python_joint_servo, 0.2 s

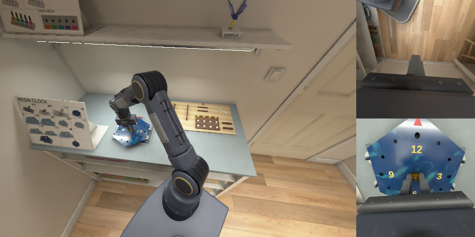R joints -3 43 -10 84 -16 54 -123, 540 -255 53, 0 1 -100, -79 -61 0, 18. L joints 61 -33 12 120 -6 76 -21, 171 380 251, 1 0 -100, -48 88 0, 0. Torso joints 534. Base. Head -54 49. Camera 18 -63 686, 39 -53 -75, -81 -59 0
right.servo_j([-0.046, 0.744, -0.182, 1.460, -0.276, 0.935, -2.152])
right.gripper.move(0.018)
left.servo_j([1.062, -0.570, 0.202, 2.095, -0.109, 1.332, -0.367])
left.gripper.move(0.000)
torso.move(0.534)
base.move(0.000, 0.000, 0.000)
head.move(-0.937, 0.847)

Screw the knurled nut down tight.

right.servo_j([-0.074, 0.748, -0.226, 1.463, -0.238, 0.927, -1.977])
right.gripper.move(0.000)
head.move(-0.935, 0.847)
